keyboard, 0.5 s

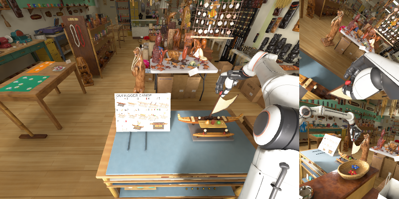R 472 462 651, 0 100 0, -1 0 100, 16, tips 21 47 177, 34 88 180, 8 80 177, -14 60 81, -31 58 74. Base. Camera 804, 0 62 78, 100 0 0

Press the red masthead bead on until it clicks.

> r5 z5 thumb 0 2 0 index 0 -3 -1 ring 0 0 5 little 1 -1 6
